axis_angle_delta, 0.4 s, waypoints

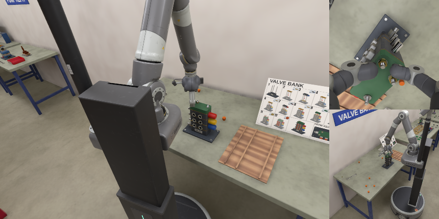R 422 -49 218, 0 0 -100, 93 37 0, 16, tips 0 -21 158, 30 125 157, 0 19 160, -30 121 160. Base. Camera -457 -360 860, 71 40 -59, 41 -90 -12

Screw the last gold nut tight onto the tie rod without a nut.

position: 0.0 0.0 1.4; thumb: 0.0 0.0 0.0; index: 0.0 0.0 0.0; middle: 0.0 0.0 0.0; ring: 0.0 0.2 -0.2
base: 0.0 0.0 0.0
